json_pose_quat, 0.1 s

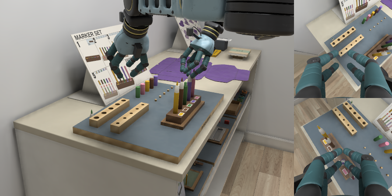R 450 -34 171, 31 44 -84, 82 -58 0, 0, tips 19 -9 130, 19 8 131, -19 11 131, -19 -10 131. L 541 245 236, 41 -35 -84, -64 -77 1, 20, tips 19 18 131, 19 -18 131, -19 -18 131, -19 18 131. Base. Camera 151 905 456, 41 -84 -37, -89 -45 3
{"right": {"position": [0.450, -0.034, 0.171], "rotation": [0.131, -0.852, -0.441, -0.251], "gripper": 0.000, "thumb": [0.019, -0.009, 0.130], "index": [0.019, 0.008, 0.131], "middle": [-0.019, 0.011, 0.131], "ring": [-0.019, -0.010, 0.131]}, "left": {"position": [0.541, 0.245, 0.236], "rotation": [0.099, 0.902, -0.327, 0.263], "gripper": 0.020, "thumb": [0.019, 0.018, 0.131], "index": [0.019, -0.018, 0.131], "middle": [-0.019, -0.018, 0.131], "ring": [-0.019, 0.018, 0.131]}, "base": [0.000, 0.000, 0.000]}

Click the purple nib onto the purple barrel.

{"right": {"position": [0.458, -0.050, 0.202], "rotation": [0.130, -0.854, -0.437, -0.251], "gripper": 0.019, "thumb": [0.019, -0.018, 0.131], "index": [0.019, 0.018, 0.131], "middle": [-0.019, 0.019, 0.131], "ring": [-0.019, -0.018, 0.131]}, "left": {"position": [0.592, 0.234, 0.202], "rotation": [0.066, 0.933, -0.224, 0.275]}}
